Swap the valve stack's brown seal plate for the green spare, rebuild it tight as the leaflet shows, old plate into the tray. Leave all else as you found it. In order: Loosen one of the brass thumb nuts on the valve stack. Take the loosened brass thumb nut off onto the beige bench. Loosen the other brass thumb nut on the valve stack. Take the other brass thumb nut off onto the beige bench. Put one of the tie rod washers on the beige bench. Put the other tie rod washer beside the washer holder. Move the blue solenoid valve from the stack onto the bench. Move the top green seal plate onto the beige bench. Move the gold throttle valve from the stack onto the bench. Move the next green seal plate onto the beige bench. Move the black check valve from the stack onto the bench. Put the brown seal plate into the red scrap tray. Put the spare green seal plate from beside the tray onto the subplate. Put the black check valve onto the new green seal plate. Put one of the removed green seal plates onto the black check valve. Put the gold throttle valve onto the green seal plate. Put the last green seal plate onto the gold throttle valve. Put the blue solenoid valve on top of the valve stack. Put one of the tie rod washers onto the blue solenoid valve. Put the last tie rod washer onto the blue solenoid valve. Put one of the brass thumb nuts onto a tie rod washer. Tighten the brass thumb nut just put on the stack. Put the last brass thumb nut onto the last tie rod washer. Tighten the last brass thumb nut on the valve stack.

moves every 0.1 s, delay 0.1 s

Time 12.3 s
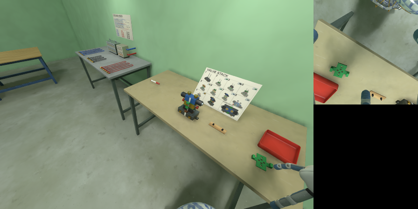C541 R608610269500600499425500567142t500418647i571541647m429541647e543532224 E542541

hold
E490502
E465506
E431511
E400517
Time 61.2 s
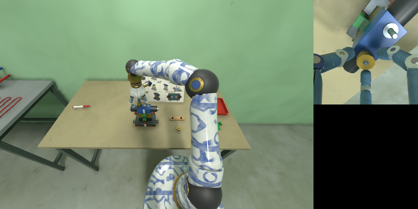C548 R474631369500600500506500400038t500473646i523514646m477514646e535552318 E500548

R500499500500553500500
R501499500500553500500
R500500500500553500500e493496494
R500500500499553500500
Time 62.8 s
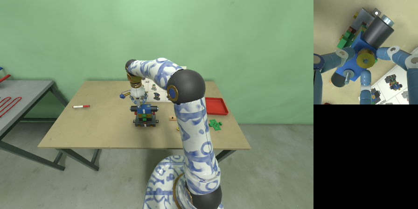C548 R474630369500600500500500600038t500473646i523514646m477514646e519545306 E500548

R500500500500553500500
R500500500500553500500
R500500500500553500500
R500500500499553500500
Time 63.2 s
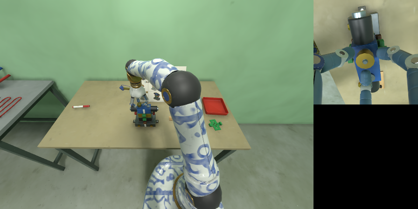C548 R474630369500600500571500570038t500473646i523514646m477514646e516545303 E500548

R500500500499553500500
R500499500500553500500
R500499500500553500500
R500500500500553500500
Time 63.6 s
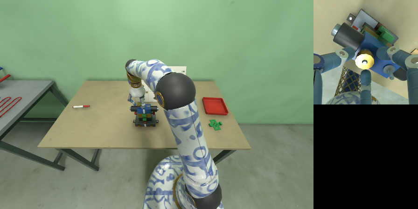C548 R474630369500600500600500498038t500473646i523514646m477514646e512545301 E500548

R500500500500553500500
R500500500500551500500
R500500499500542500500
R501500500500531500500
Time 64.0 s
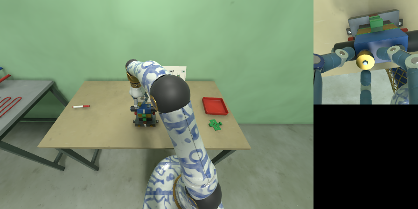C548 R474630370500600500570500429038t500473646i523514646m477514646e508545299 E500548

R501501500500526500500e482503491
R500501499499524500500t500501500i500499500e463510483
R498499499500516500500t500505500i497498500m503498500e467510484
R499498501
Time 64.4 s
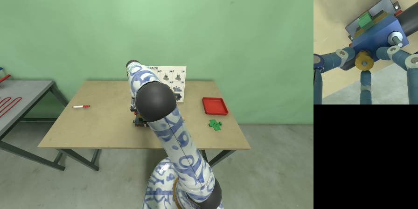C548 R474631369500600499539499408038t500473646i523513646m477514646e500547295 E500548

Rt500505500i496498500
R501499500500500500500t500505500i496498500m503498500
Rt500505500m503498500
R500500500t500505500i496498500
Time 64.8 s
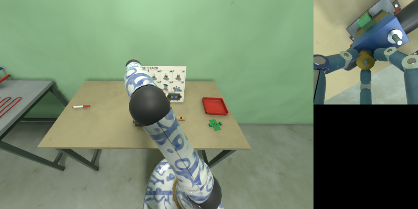C548 R474630369500600500536500407028t500479647i519511646m480511646e496548293 E500548

Rt500499500i496498501m503498501
Ri496498500m499501500
R500500499500499500500t500504499i497498499m503498499
R500500500500483500500t500512496i491495495m510495495
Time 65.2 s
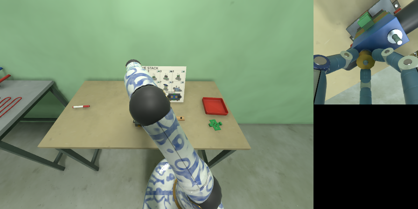C548 R474630369500600500536500407026t500479647i517510647m481511647e496548294 E500548

R500500500500461499500t500514494i487493492m514492493
R500500500501449499500t500514493i485491491m515492492
R500499499501447500500t500515493i485490490m517491491
R501499499500447500500t500515492i483490489m518490490
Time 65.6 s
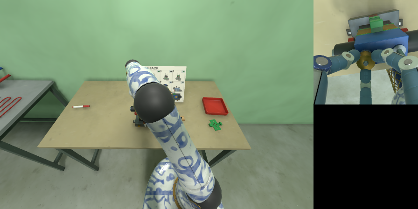C548 R474631370500600500581500441022t500482646i515509646m482510646e499547295 E500548

R501499499500446500500t500516493
R501499499500446500500i483491490
R502499499500447500500
R502499500500447500500
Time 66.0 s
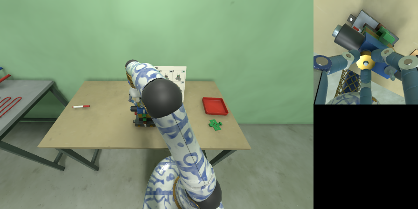C548 R474631369500600500599500517022t500482647i516509646m483510645e504546297 E500548

R502499500501446500500
R502499500501446500500
R502499500501446499500
R502499501500447499500
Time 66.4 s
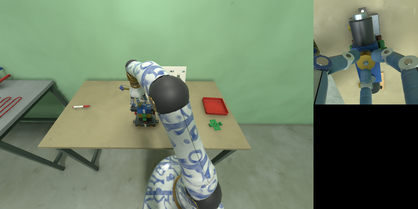C548 R473630369500600500556500583022t500482647i516509646m483510646e508545299 E500548

R502499501500447500500
R502499501501446500500
R502499501501446500500e505499503
R502499502501447500500t500516492i482492490m517490491
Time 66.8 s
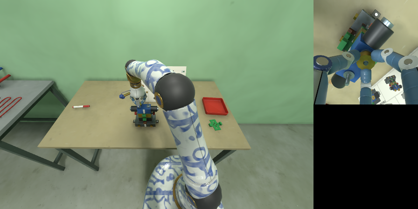C548 R473630369500600500480500598022t500482647i516509646m483511646e511545301 E500548

R502499502501447500500
R501499502501446500500
R501499503501446499500
R501499503501446500500
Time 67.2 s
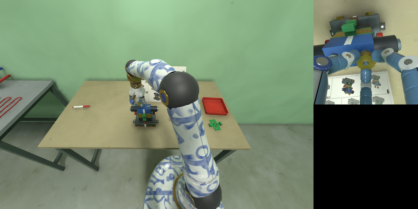C548 R474631369500600500416500554022t500482646i516509646m483511646e514545302 E500548

R500499502500447500500
R500499502500447500500
R500500502501446500500
R499499502501446500500
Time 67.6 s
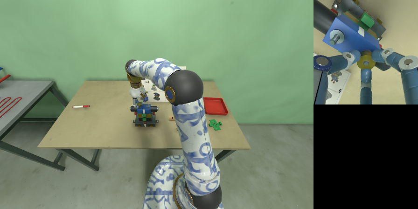C548 R474631369500600499403500477022t500482646i516509646m483511646e517545305 E500548

R499499501501446500500
R499500501500447500500
R499499501500447500500
R499499501500446500500
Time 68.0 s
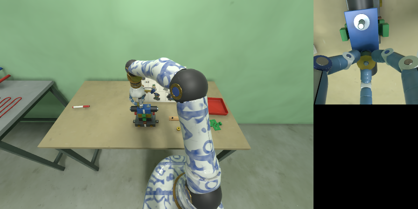C548 R474630369501600500448500415022t500483646i515510646m482511646e521546307 E500548

R499500500501446501500
R499500500501447501500
R499500499500447500500
R499500499500455499500
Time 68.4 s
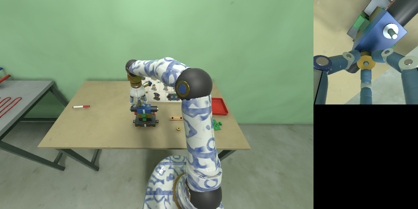C548 R474630370500600500525500403022t500483646i515510646m482511646e525547310 E500548

R500500498500465500500i482492490m518490490e509505507
R500502498499471500500e525515521
R500501498499474500500t500512494i486494493m514493493e537528534
R501500499500484500500t500504498i495498498m504497498e529524526
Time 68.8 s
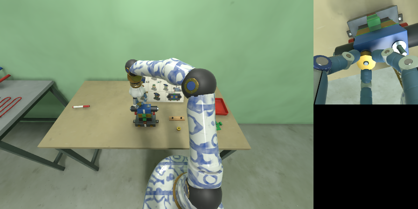C548 R473630369501600500571499429021t500482646i516509646m483511645e531550315 E500548

R501500499500494500500t500499500i500501500m499500500
R501500499500499500500t500499500i501501500m499501500
Rt500499500i501501500m499501500
Rt500499500i502501500m498502500
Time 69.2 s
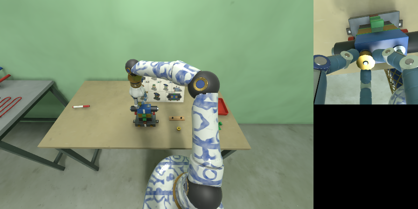C548 R474630370500600500578500437026t500480647i517510646m481511646e538556322 E500548

R500500499t500494499i505503500m495503500
Rt500493499i505503500
R500500499500507500500t500493500
R500500500500527500500t500497501m500500501
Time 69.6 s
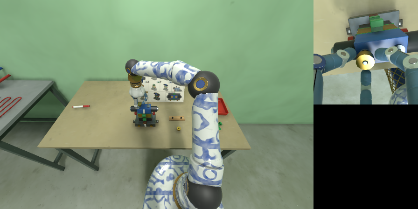C548 R474630369500600500577500436036t500474646i521512646m477514646e538556322 E500548

R500500500500545500500t500500501i502501501m500499501
R500499500500552500500t500501500
R500499500499553500500i501500500
R500499500500553501500
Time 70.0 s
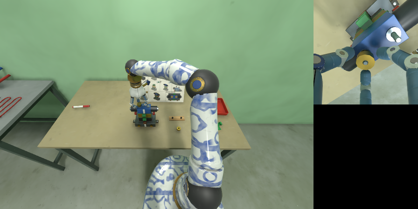C548 R474630369500600500522500402038t500473647i523514647m476513647e535553319 E500548

R500499500500553500500
R501499500500553500500
R500500501500553500500
R500500500499553500500
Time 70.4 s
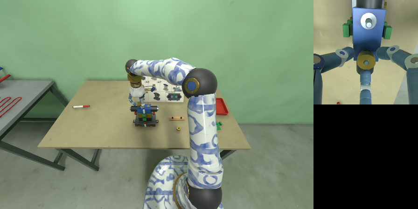C548 R474630369500600500445500416038t500473647i523513646m476513647e531550315 E500548

R500499499499553500500
R500500500500553500500
R500500500500553500500e494496495
R500500500500553500500
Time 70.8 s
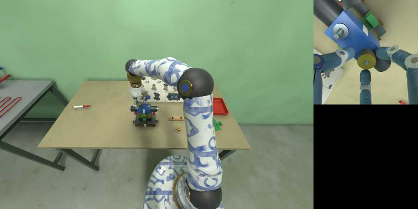C548 R474630370500600500402500481038t500473647i523513646m476513647e527548311 E500548

R500500500500553500500
R500499500500553501500
R500499500500554501500
R501500500499554500500
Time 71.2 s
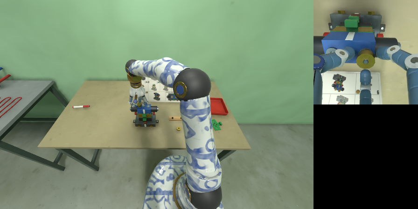C548 R474630370500600500418500557038t500473647i523513646m476513647e524546309 E500548

R500500500499553500500
R500499500500553500500
R501499499500553500500
R500500499500553500500
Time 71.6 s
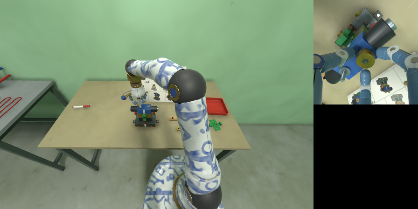C548 R474630369500600500484500599038t500473647i523513646m476513647e520545306 E500548

R500500500500553500500
R500500500500553501500
R500500500500553501500
R501499500500553500500
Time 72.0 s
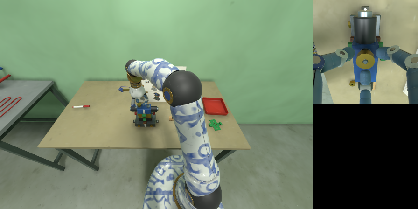C548 R474630369500600500560500580038t500473647i523513646m476513647e516545304 E500548

R500499500500553500500
R500500500500553500500
R500500500500553500500
R500500500500553500500
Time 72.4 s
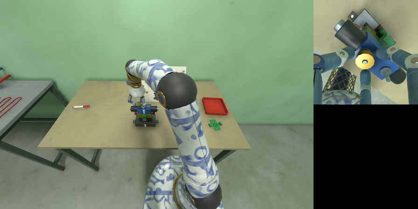C548 R474630369500600500599500513038t500473647i523513646m476513647e513545302 E500548

R500500500500553501500
R501500500500553501500
R501499500499550500500
R500499500499539500500
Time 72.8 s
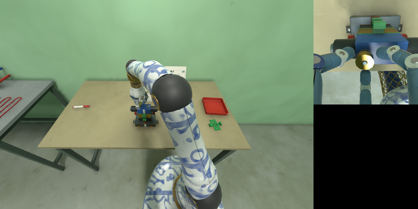C548 R474630369500600500579500439038t500473647i523513646m476513647e509545299 E500548

R499501500500529500500
R501502499500525499500e479505490
R500501499499523500500t500502500i499500500m502499500e461512482
R498498500500515500500t500505500i496498500m505498500e468511485
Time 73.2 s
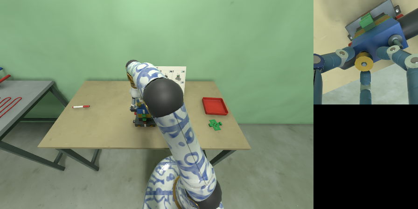C548 R474631369500600499544499410038t500473647i523513646m476513647e504546297 E500548

R499497501
Rt500505500i496498500m505498500
R501500500500500500500t500505500i496498500m505497500
Rt500505500i496498500m501499499
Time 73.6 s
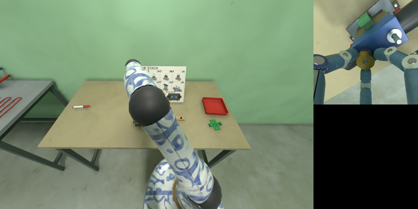C548 R474630369500600500536500407029t500478647i519511646m480511647e496548293 E500548

Rt500503500i496498500
Rt500500499i496498500
Rt500505498i495497498m508495497
R500500500500499500500t500510495i490494494m515492494
R500500500500482500500t500513495i488493493m516491493
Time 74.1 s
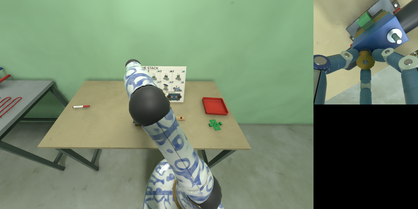C548 R474630369500600500536500407025t500480647i516510647m481511646e496548293 E500548

R501500500501461500500
R501499500501450500500t500512495i487492493m515492493
R501499500500447500500t500513494i486490492m517491491
R501500500500447499500t500515493i484489490m519490490
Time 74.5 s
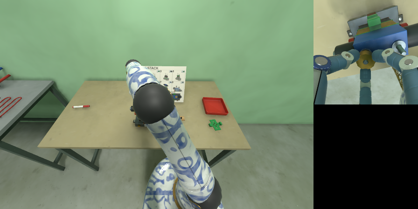C548 R474630369500600500575500433023t500481646i516510646m482510646e499547294 E500548

R501499500501447500500i483489490m520489490
R501499500501447500500t500516493
R501500501500446500500
R501500501500446500500
